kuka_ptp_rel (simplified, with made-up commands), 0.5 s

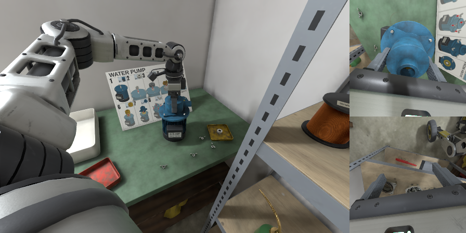R joints 46 135 -120 133 67 -25 2, 13 -457 46, 0 0 -100, 0 100 0, 110. L joints 112 55 -122 81 -76 78 151, 496 373 184, 0 0 -100, 76 65 0, 80. Torso joints 435. Base. Head 39 39. Camera 107 54 519, 60 49 -63, 63 -78 0

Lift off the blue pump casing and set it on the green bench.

R: PTP_REL {A1 0.04, A2 -0.03, A3 -0.06, A4 -0.03, A5 -0.05, A6 0.02, A7 0.02}
L: PTP_REL {A1 6.71, A2 -0.53, A3 -0.21, A4 -0.93, A5 2.75, A6 6.30, A7 -0.85}
L: GRIP(69.7)
